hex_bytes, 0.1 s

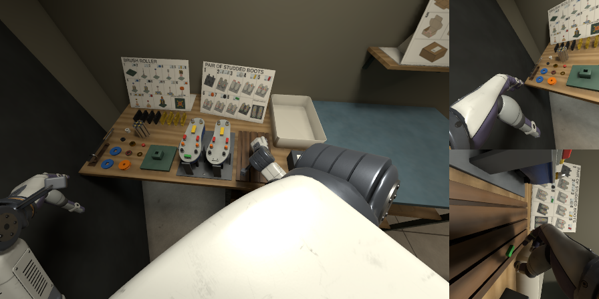R 199 620 438, 61 73 30, -44 0 90, 25, tips 15 19 124, 15 75 125, 7 44 75, -10 40 66, -21 39 59. L -437 418 146, -5 98 20, 69 18 -70, 96, tips 15 12 123, 21 -106 124, 4 -106 125, -13 -107 122, -28 -104 102. Base. Head -40 54. Camera 671, 0 81 58, 100 0 0

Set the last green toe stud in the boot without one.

81B7FC8117F67537F8BB9800800800800800800800800800800800800800800800800800800800800800000800800800800800800800800800800800800800800800800800800800800
